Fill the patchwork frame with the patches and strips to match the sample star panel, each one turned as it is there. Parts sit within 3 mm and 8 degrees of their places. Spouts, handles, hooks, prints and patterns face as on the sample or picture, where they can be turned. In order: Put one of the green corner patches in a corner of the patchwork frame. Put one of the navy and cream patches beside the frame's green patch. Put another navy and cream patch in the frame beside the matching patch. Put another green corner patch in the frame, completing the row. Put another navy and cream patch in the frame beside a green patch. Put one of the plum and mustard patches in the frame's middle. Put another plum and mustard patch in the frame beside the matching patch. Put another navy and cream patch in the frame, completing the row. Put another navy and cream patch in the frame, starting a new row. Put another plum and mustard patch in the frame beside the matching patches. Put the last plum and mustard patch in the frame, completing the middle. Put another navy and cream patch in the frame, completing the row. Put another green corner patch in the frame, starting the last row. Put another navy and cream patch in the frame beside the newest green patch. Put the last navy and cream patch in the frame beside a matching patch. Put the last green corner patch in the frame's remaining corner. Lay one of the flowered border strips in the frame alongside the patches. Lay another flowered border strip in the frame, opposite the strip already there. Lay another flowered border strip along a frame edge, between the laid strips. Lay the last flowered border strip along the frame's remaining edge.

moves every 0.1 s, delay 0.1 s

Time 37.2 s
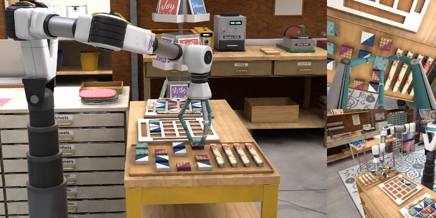C514 R531631667501600500598499479049t500470699i527516700m473516699e460532613

R463495547
R460497551e505497507
R459498552e507498510
R459499552e510499515
R459499553
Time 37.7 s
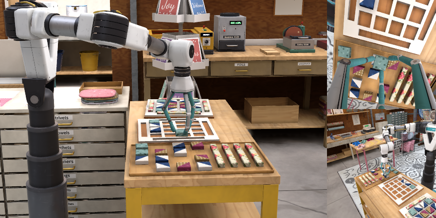C514 R514630687500600500598500479049t500470699i527516700m473516699e463531617

R459500552
R461502549
R465505544500499500500
R473507535
R481509525
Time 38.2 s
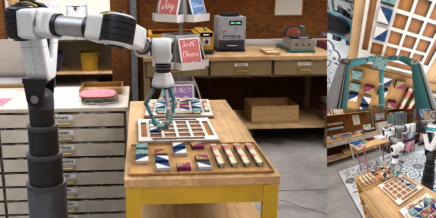C514 R498631708500600500598500480049t500470699i527516700m473516699e468534626

R489510514e504506509
R494511506e501506503
R498510502e500503500
R499509501t500504499i493496498m508497498e499504498
R499507501e499504498
